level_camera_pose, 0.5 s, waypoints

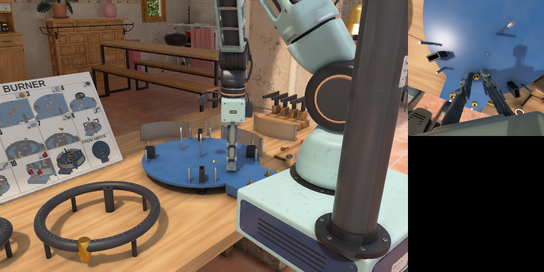R 76 400 902, 0 100 0, 6 0 100, 26. Base. Camera 462, 0 34 94, 100 0 0
R519600476500600500506500600026 B500500500

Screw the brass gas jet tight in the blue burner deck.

R519600476500600500413500549026
